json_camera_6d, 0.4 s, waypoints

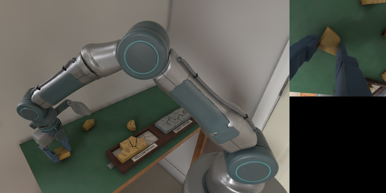R -304 199 746, 8 71 70, 55 -61 56, 40. Base. Camera 643, 5 -83 -55
{"arm": {"position": [-0.304, 0.199, 0.746], "rotation": [-0.829, -0.344, 0.441, 0.554, -0.614, 0.563], "gripper": 0.040}, "base": [0.000, 0.000, 0.000]}

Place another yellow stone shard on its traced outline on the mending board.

{"arm": {"position": [-0.239, 0.166, 0.725], "rotation": [-0.498, -0.501, 0.708, 0.855, -0.421, 0.304], "gripper": 0.032}, "base": [0.000, 0.000, 0.000]}
